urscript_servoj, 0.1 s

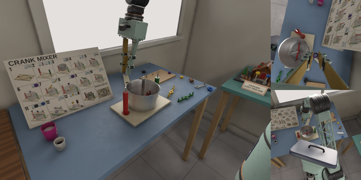R joints -23 36 110 18 33 -103, 677 339 180, -4 17 -98, 93 35 3, 22. Torso joints 150. Base. Camera -10 607 488, 78 -37 -51, -41 -91 3
servoj([-0.4027, 0.6255, 1.9255, 0.3195, 0.5803, -1.7998])
rq_move(223)
set_torso([0.150])
set_base([0.000, 0.000, 0.0000])

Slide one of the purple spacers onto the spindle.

servoj([-0.4027, 0.5546, 1.9962, 0.2935, 0.6230, -1.8856])
rq_move(237)
